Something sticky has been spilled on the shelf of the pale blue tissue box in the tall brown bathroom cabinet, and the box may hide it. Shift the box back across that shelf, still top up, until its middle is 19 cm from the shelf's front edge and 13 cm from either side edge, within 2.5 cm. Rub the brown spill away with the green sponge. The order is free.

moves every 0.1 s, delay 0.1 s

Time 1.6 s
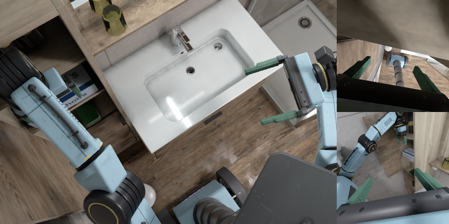C576 R547658302407529478478501597110e620712331 L430677299500600500582500557110e473652246

hold
L500495501501501502500
L499487503502501505500
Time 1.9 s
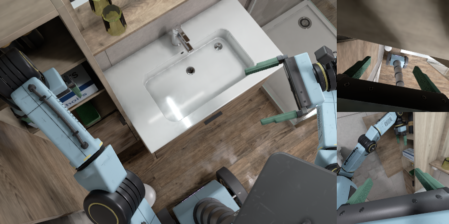C576 R547658302407529478478501597110e620712331 L430676300499600501582501557110e474651246

L499477504504502509500
L499469505505503513500
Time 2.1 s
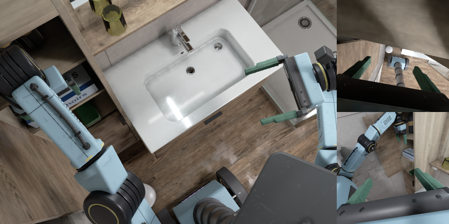C576 R547658302407529478478501597110e620712331 L430671300492600503583504556110e475650246

L501461506506503515500
L502459506507503516500
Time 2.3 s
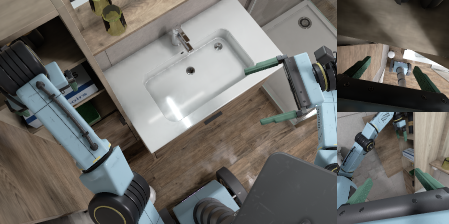C576 R547658302407529478478501597110e620712331 L430663302481598508583512554110e478647245

L501457504507503517500
L503456503506503517500
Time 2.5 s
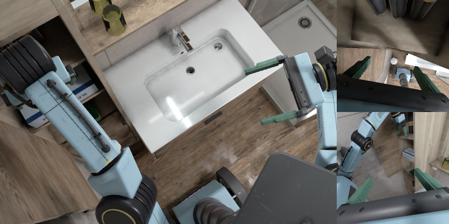C576 R547658302407529478478501597110e620712331 L430653303469594514583520553110e483642244

L504455502506503516500
L505454502506503516500
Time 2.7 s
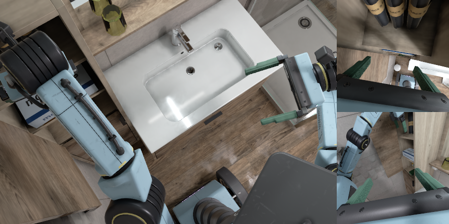C576 R547658302407529478478501597110e620712331 L431643303458589518581528552110e486640243

L507455500506503516500
L508457499506502516500
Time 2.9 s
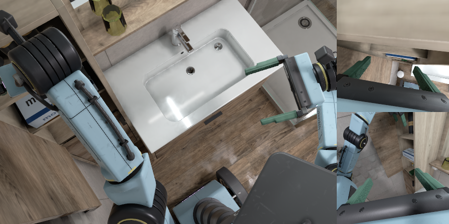C576 R547658302407529478478501598110e620712331 L432633303448582523578535551110e489637241

L509463498504502513500
L506473499503501509500
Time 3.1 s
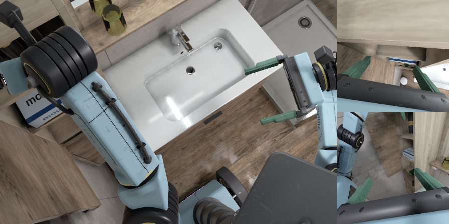C576 R547658302407529478478501598110e620712331 L435625303440575527575542552110e493635240

L501485499502500505500
hold
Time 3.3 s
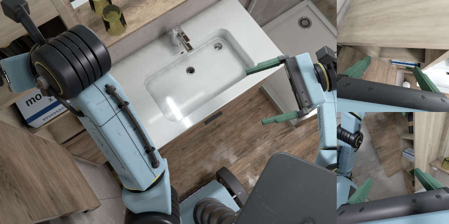C576 R547658302407529478478501598110e620712331 L435621302437572528573544552110e492634239

hold
hold
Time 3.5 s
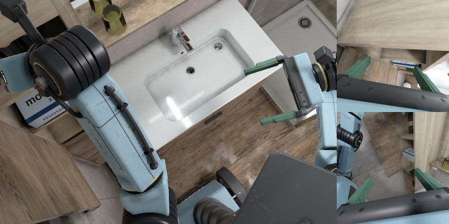C576 R547658302407529478478501598110e620712331 L435621302437572528573544552110e492634239

hold
hold
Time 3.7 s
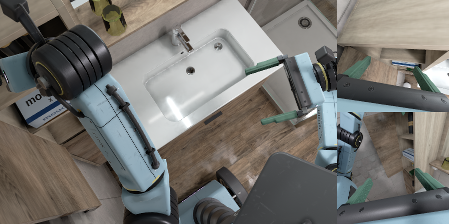C576 R547658302407529478478501598110e620712331 L435621302437572528573544552110e492634239

hold
L499500500
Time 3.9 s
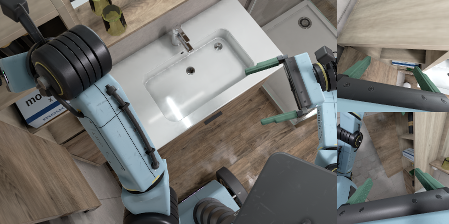C576 R547658302407529478478501598110e620712331 L435621302437572528573544552110e492634239

hold
hold
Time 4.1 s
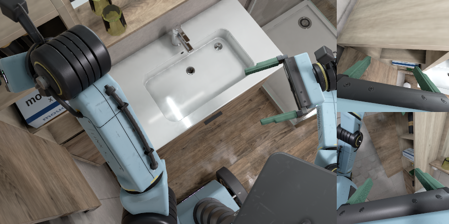C576 R547658302407529479478501598110e620712331 L435621302437572528573544552110e491634239

hold
hold
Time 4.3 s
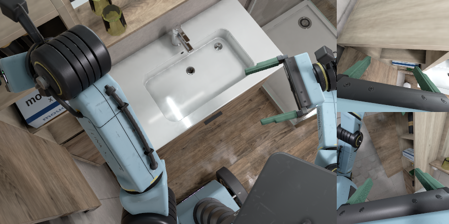C576 R547658302407529479478501598110e620712331 L435621302437572528573544552110e491634239

hold
Le510502504
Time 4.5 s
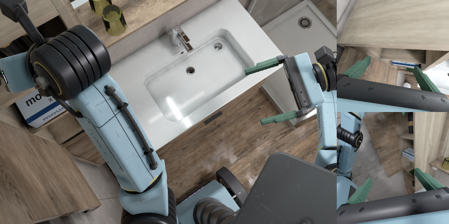C576 R547658302407529479478501598110e620712331 L435621302437572528573544552110e491634239

Le509503505
Le509504506
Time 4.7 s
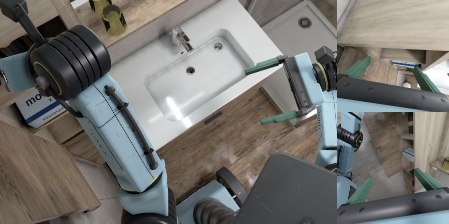C576 R547658302407529478478501598110e620712331 L435621302437572528573544552110e492635240

Le504504504
Le500504503
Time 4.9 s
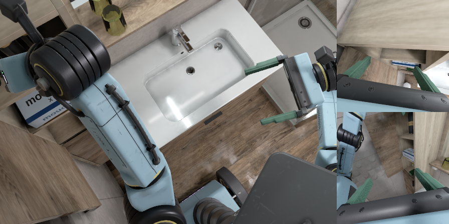C576 R547658302407529478478501598110e620712331 L435621303436572528573544552110e493635241

Le498503501
Le498503501
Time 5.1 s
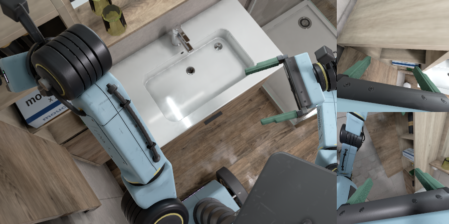C576 R547658302407529478478501598110e620712331 L435621303436572528573544552110e493636241

Le498503501
Le498503501
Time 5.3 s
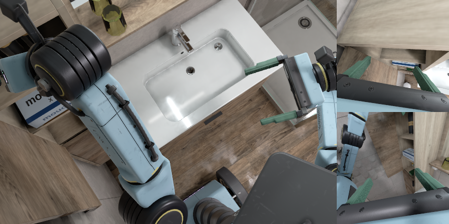C576 R547658302407529478478501598110e620712331 L435621302437572528573544552110e493636242

Le498503501
Le498503501
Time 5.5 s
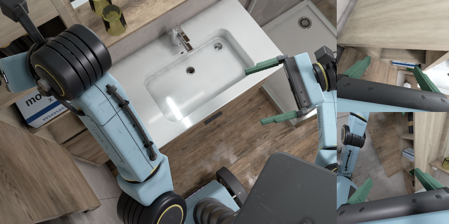C576 R547658302407529478478501598110e620712331 L435621302437572528573544552110e492637242

Le497502499
Le497502499
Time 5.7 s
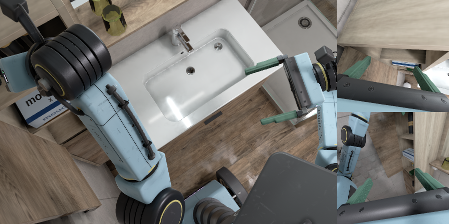C576 R547658302407529479478501598110e620712331 L435621302436572528573544552110e491637242

Le497503501
Le497503501
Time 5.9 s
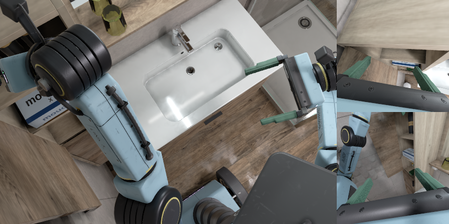C576 R547658302407529479478501598110e620712331 L435621302437572528573544552110e491638242

Le498502500
Le500501499
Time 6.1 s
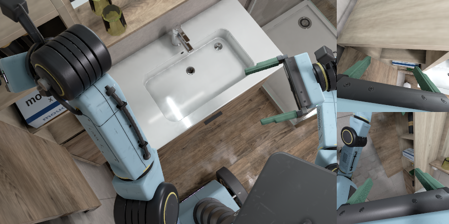C576 R547658302407529478478501598110e620712331 L435621303437572528573544552110e490638243

Le500500498
Le500500498
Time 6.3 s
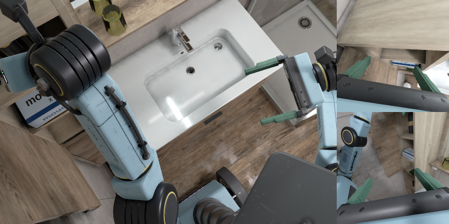C576 R547658302407529479478501598110e620712331 L435621303437572528573544552110e490638242

Le500501499
Le501501500
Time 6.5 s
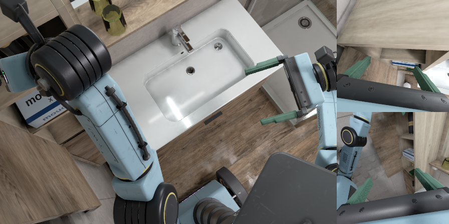C576 R547658302407529478478501598110e620712331 L435621302437572528573544552110e490638242

Le501501500
L499500499
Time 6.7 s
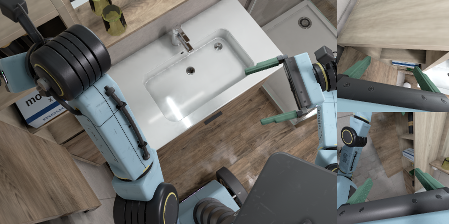C576 R547658302407529478478501598110e620712331 L435621302437572528573544552110e490638242

L491504494502499499500
L483508490504498498500
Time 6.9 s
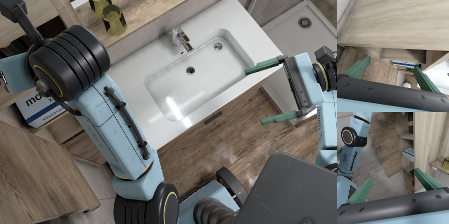C576 R547658302407529479478501598110e620712331 L433622301437572528573543553110e491641245

L481513492507498499500
L481516495510499501500
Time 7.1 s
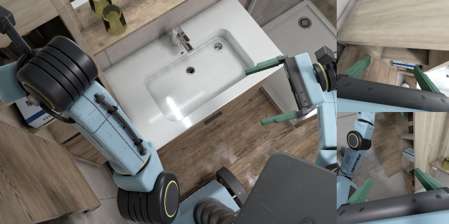C576 R547658302407529479478501598110e620712331 L429624299437571531573539556110e491647250

L483520498512500503500
L487526500513500506500e502553527
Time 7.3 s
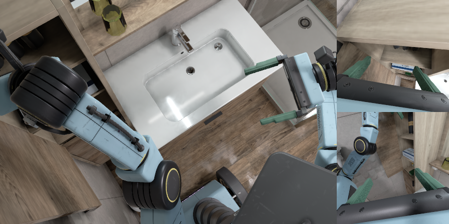C576 R547658302407529478478501598110e620712331 L425628299436567538572535560110e493656256

L491533502514501507500e496565525
L495542505514503507500e494573519
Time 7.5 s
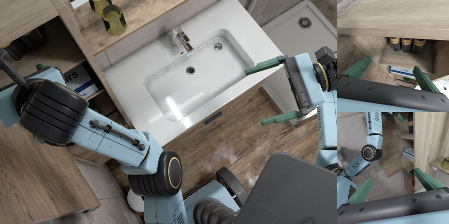C576 R547658302407529478478501597110e620712331 L423636299433559545571533563110e492670262

L498548505513504507500e497576512
Re501500500 L501552504511505505500e498572505
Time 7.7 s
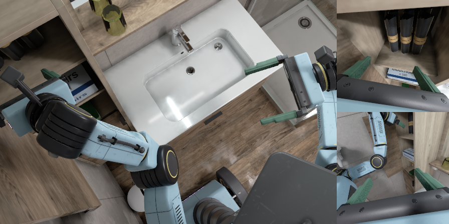C576 R547658302407529478478501597110e620712331 L423646300431550553571531564110e491687265

L503553503509505502500e496567497
L503554502507505499500e491563490
